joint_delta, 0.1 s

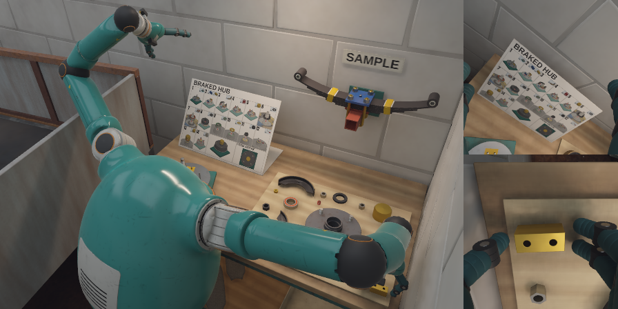R joints 63 117 -75 110 -75 58 83, 325 -538 30, 0 -1 -100, -26 97 -1, 61, tips 0 -40 146, 12 39 147, -12 39 147. L joints 143 99 -64 116 -90 106 2, 410 352 508, 76 21 -61, 54 -72 43, 126, tips 0 75 145, 12 -74 147, -12 -74 147. Torso joints 450. Base. Camera -410 -679 1010, 58 54 -61, 66 -75 -4

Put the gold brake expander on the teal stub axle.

R500500499496505500494495t500504500i500496500m500496500 L500499500500500501501500 B500500500
